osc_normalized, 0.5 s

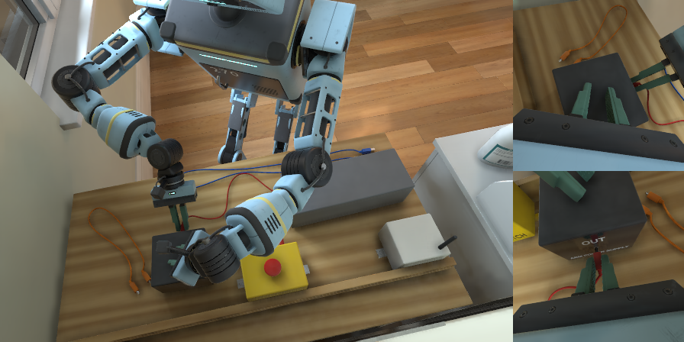R 585 4 50, 59 32 -74, 49 -87 1, 12. L 675 53 106, 0 -67 -74, -100 2 -2, 25. Base. Camera 791 357 869, -46 -23 -86, -35 93 -6

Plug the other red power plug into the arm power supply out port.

[0.061, 0.036, 0.002, 0.000, 0.000, 0.000, 1.00, 0.000, 0.000, -0.019, -0.001, 0.008, 0.000, 0.54, -0.002, -0.001, -0.001]
